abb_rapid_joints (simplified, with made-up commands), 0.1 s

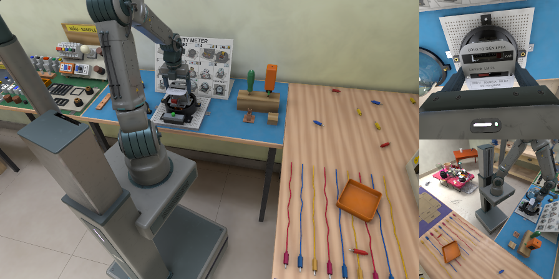R joints -43 18 -28 120 12 44 -8, 448 134 126, 0 0 -100, 27 -96 0, 91. Torso joints 456. Base. Camera -325 -520 824, 58 38 -72, 50 -87 -6
MoveAbsJ [-43.2,18.3,-28.0,120.5,12.4,44.1,-8.2], v10, fine, tool0;
g_MoveTo 90.9;
Set_torso [455.6];
Set_base [0.0,0.0,0.0];

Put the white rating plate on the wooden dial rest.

MoveAbsJ [-42.3,16.1,-29.0,119.4,10.7,47.2,-8.7], v150, fine, tool0;
g_MoveTo 87.0;
